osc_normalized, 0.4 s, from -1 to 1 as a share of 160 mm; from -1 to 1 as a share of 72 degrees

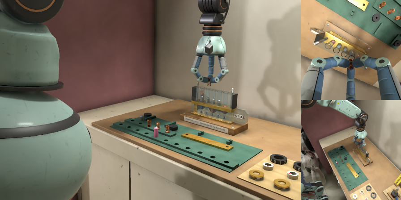R 559 -3 137, -1 -1 -100, 0 100 -1, 7, tips 0 -12 132, 10 6 132, -10 5 132. Base. Camera -265 -565 341, 68 68 -26, 71 -70 1

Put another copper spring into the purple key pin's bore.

[-0.007, 0.008, -0.065, 0.003, -0.003, -0.004, 1.00, 0.000, 0.000, 0.000, 0.007, -0.008, 0.000, 0.000, 0.000, 0.000, 0.000, 0.000, 0.000]
